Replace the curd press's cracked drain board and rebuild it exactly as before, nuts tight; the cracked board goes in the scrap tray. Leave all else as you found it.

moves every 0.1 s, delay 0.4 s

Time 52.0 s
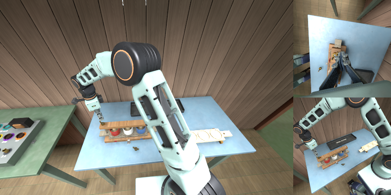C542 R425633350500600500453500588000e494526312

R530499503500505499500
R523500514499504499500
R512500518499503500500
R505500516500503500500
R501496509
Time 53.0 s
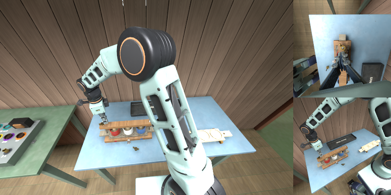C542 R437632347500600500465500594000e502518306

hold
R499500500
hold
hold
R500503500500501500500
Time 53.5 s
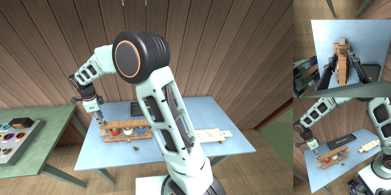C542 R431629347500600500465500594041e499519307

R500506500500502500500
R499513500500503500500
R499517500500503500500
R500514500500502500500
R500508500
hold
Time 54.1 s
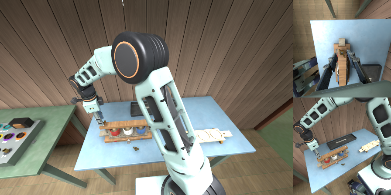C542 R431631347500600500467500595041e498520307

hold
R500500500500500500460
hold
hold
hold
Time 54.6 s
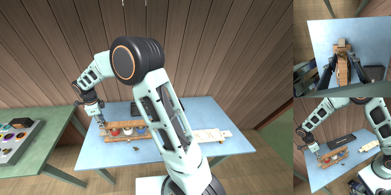C542 R431636347500600500469500595041e497522308

hold
hold
R500500501500497500500
R500500501500479500500e501501502
R500500501500460500500
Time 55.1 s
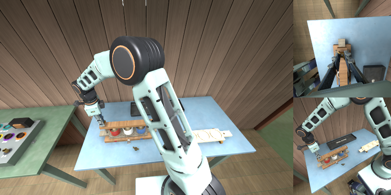C542 R431636347500600500469500595018e497522309

R500500501500451500500
R500499501500451500500
R500498501500461500500
R500496501500476500500
R499497501500488500500
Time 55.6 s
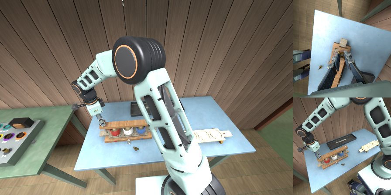C542 R431636347500600500435500576018e497522310

hold
hold
R500497501
R500493500501501501500
R504484496501505501500
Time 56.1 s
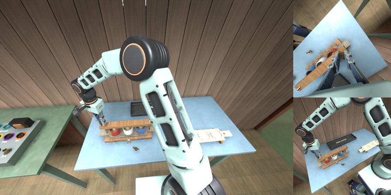C542 R431635347501600499406501534018e500523314

R509480488500510500500
R517490477500517500500
R524506468500524499500
R524522468499525499500
R521533472499522500500
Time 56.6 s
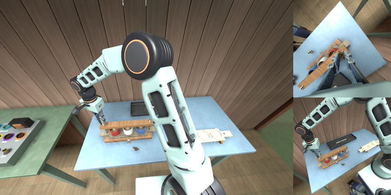C542 R433629345499600500408499540018e503519310

R519542476499519500500
R517543478500516500500
R516544479500516500500
R515543481500515500500
R512539484500512500500
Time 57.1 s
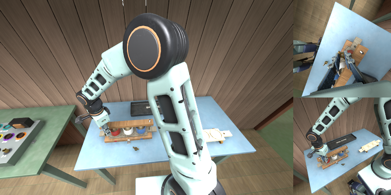C542 R445642329500600500432500574018e505514302

R508533489500509500500
R504521494
R502510498
R500503500500500500500
hold
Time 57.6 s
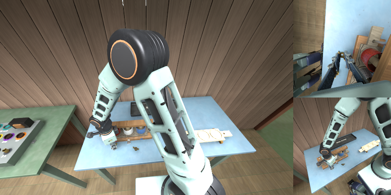C542 R452663320500600500453500588018e496519304

hold
hold
R500502500
R500506500
R500511500
R500513500
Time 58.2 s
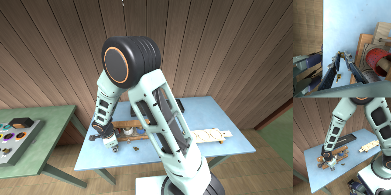C542 R452666320500600500454500589018e494521305

R500510500
R500505500
R501502500
hold
hold
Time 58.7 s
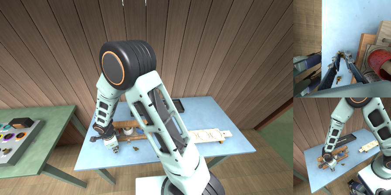C542 R452670320500600500454500589018e491523306

R500501500500500500523
hold
hold
R500500500
hold
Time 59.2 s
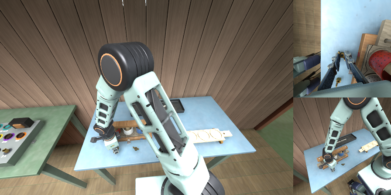C542 R452672320500600500454500589019e491524307

hold
R500498500
R500495500
R500487500
R500476500
R501466502500501500518
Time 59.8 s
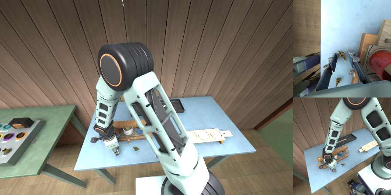C542 R452672320500600500453500589041e491524307

R502459506500503500500
R503454511500504500500
R505451516499506500500
R507452520499507499500
R508455525500509499500
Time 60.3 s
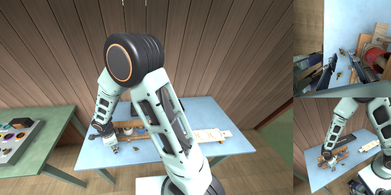C542 R452660320500600500455499589048e500516302

R511462533500512499500
R515475542499516500500
R515489545499517500500
R513502538500514500500
R508507526501509500500
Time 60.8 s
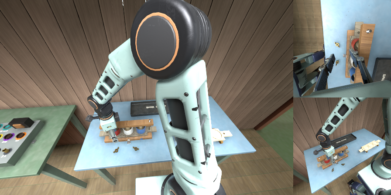C542 R455637329500600501465499594059e511509294

R504508512501504500500
R501506503
R500503500
hold
hold
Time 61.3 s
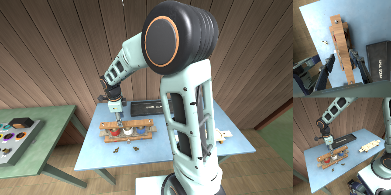C542 R462631349500600500489500599059e514511300

hold
hold
R500502500
R500505500
R500511500
R501517500
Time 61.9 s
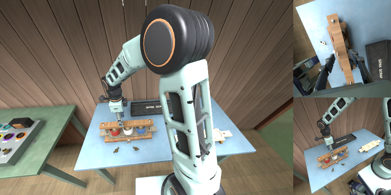C542 R462633350500600500490500600059e513511301

R501519500
R500516500
R500511500
R500506500
R500502500
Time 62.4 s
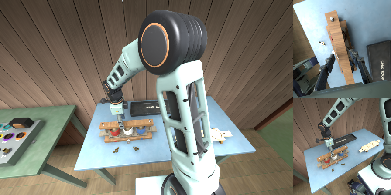C542 R462638350500600500490500600059e512512303

hold
R500500500500501500460
R500500500500501500460
R500500500500500500460
R500500500500499500460
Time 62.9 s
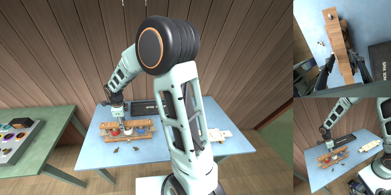C542 R462643350500600500490500600059e510514305

R500500500500500500461
hold
hold
hold
R500496500
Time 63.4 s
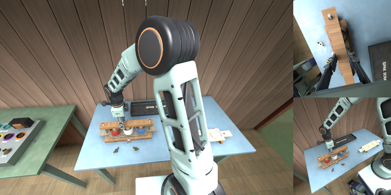C542 R462643350500600500491500600038e510514305

R500491500
R500480500
R501471500
R506465502
R514466504
R531478508
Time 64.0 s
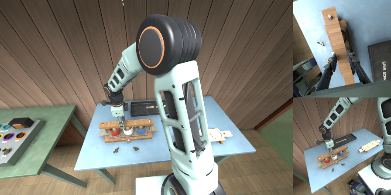C542 R462641350500600500491500600038e511514304

R545493512
R553501514
R555502514500500499500
R556502514
R554503514
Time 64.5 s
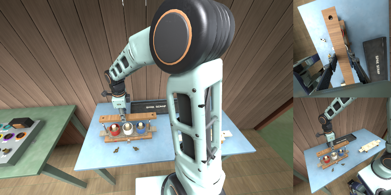C542 R471626352499600500491500600038e520507296

R555505515
R553508514
R550515513e509504512
R549522513500500499500e509507517
R546529512
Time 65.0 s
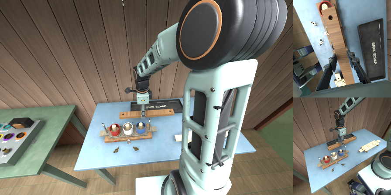C542 R498627359499600500491500600038e527506294

R543532512
R542535511
R540536510
R539537510
R537538510
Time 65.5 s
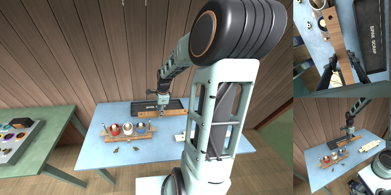C542 R527639367499600500491500600038e535511305

R531536508
R524532506
R513521504
R504512501
hold
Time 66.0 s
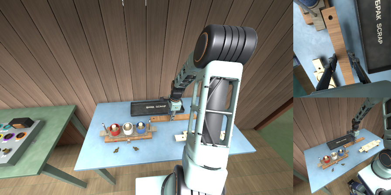C542 R548659373500600500491500600038e546522320

hold
R500499500
hold
hold
R500501500
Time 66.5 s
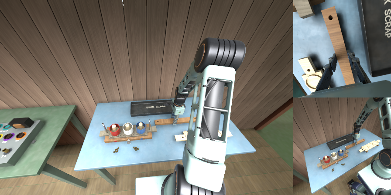C542 R553667375500600500491500600038e548526324

R500504500
R500507500
R500509500
R500507500
R500504500
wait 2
